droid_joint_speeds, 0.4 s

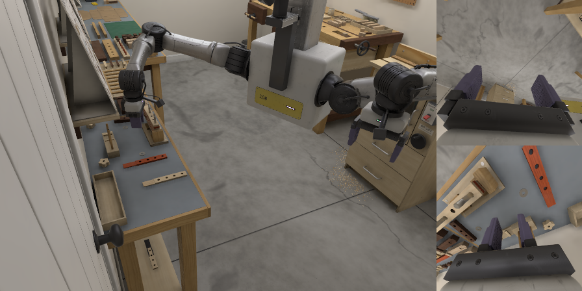R joints 115 66 -120 110 -82 80 90, 470 -380 123, -1 0 -100, 76 65 -1, 32. L joints 10 114 12 123 122 -94 35, 322 410 316, 0 0 -100, 0 -100 0, 94. Torso joints 358. Base. Camera 1080 531 784, -62 -52 -59, -65 76 2

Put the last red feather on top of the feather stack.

[-0.39, -0.58, 0.12, -0.61, 0.04, -0.23, -0.83, 0.66, 0.00, 0.00, 0.00, 0.00, 0.00, 0.00, 0.00, 0.00, 0.000, 0.000, 0.000, 0.000]
